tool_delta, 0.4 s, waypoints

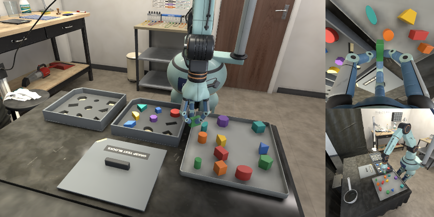R 117 420 643, 1 100 -2, 2 -2 -100, 15, tips 0 -15 146, 14 8 146, -13 7 146. Base. Camera 1280, 1 51 86, 100 -3 0

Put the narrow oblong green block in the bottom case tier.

R434432515501499527486t500508496i490493495m510494495 B500500500
